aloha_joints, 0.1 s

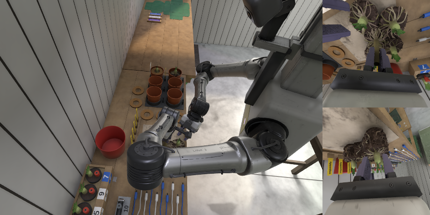R joints 56 20 -91 126 38 -66 32, 315 89 115, 16 58 -80, -97 26 0, 32. L joints 101 39 -124 127 80 -64 79, 383 160 145, 0 0 -100, 17 99 -1, 13. Torso joints 509. Base. Camera 243 640 956, 23 -61 -76, -91 -41 6
[1.756, 0.681, -2.157, 2.225, 1.396, -1.109, 1.373, 0.14, 0.978, 0.347, -1.590, 2.199, 0.659, -1.150, 0.553, 0.34, 0.509, 0.000, 0.000, 0.000]

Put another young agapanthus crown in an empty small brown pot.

[1.764, 0.681, -2.154, 2.226, 1.408, -1.117, 1.370, 0.00, 0.966, 0.308, -1.596, 2.141, 0.649, -1.134, 0.543, 0.34, 0.510, 0.000, 0.000, 0.000]
